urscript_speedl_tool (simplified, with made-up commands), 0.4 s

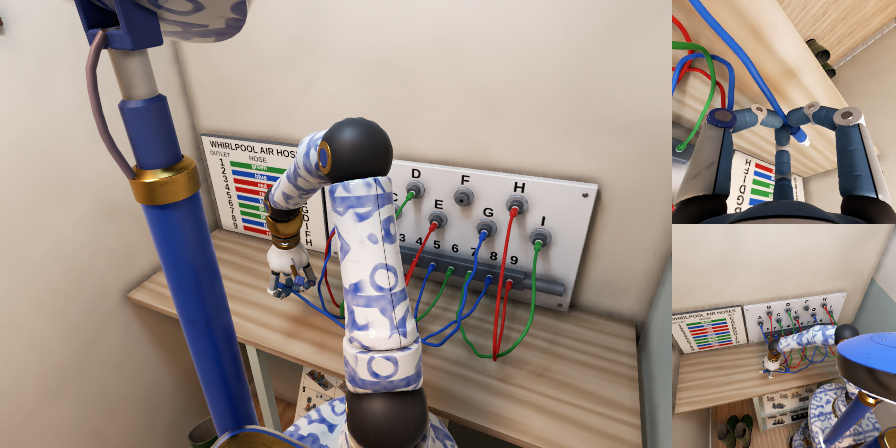R -151 639 808, -7 99 13, -98 -9 17, 5, tips 0 -10 132, 11 6 133, -8 3 133. Base. Camera 1655, -4 50 86, 100 7 0

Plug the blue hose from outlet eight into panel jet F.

speedl(in_tool([0.029, -0.170, -0.150, 0.05, -0.04, 0.64]), a=5)
rq_move(255)
set_thumb([0.000, 0.000, 0.000])
set_index([0.000, 0.000, 0.000])
set_middle([0.000, 0.000, 0.000])
set_base([0.000, 0.000, 0.000])
